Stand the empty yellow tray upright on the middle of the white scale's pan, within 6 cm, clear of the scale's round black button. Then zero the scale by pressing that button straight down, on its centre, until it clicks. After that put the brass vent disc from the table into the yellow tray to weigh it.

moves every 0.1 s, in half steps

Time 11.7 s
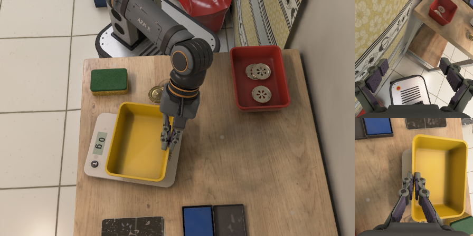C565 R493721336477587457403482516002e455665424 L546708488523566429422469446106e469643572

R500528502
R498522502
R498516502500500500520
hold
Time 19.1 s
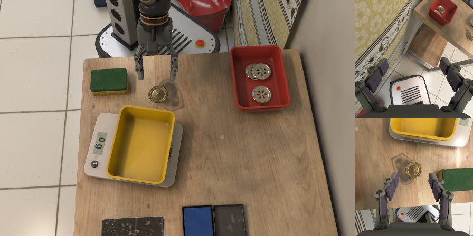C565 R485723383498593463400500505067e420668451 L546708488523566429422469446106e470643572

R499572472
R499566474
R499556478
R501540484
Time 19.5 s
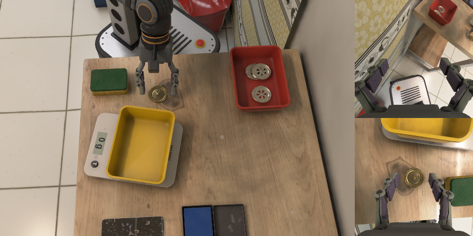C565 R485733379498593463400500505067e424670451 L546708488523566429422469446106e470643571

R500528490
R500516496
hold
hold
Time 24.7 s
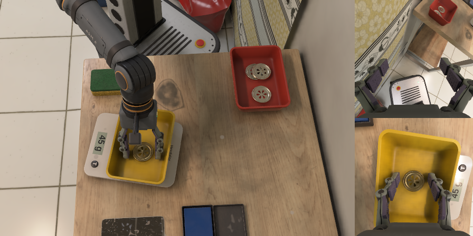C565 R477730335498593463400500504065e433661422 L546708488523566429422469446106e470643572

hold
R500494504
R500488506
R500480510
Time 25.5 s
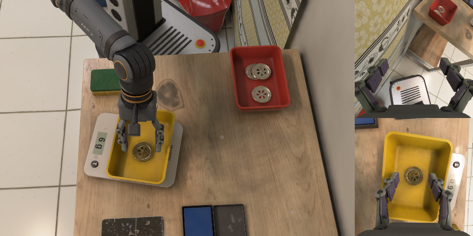C565 R477723338498593463400500504066e428659422 L546708488523566429422469446106e470643572

R500404542
R502404542
R502414538
R503428532
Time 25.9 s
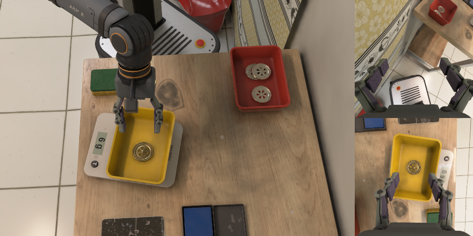C565 R477709344499593462400500504066e418652420 L546708488523566429422469446106e470643572

R501452524
hold
hold
hold
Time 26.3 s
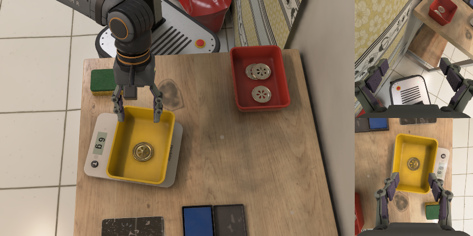C565 R477703346498593463400500504066e415648418 L546708488523566429422469446106e470643572

hold
hold
hold
hold
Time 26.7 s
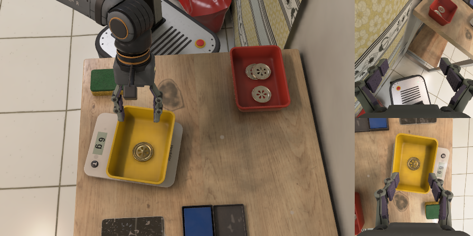C565 R477703346498593463400500504066e415648418 L546708488523566429422469446106e470643572

hold
hold
hold
hold
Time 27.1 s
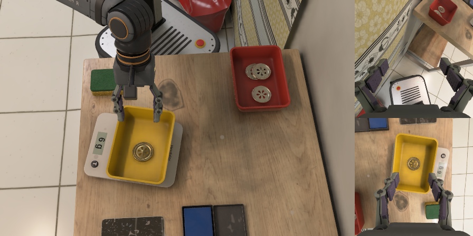C565 R477703346498593463400500504066e415648418 L546708488523566429422469446106e470643572

done
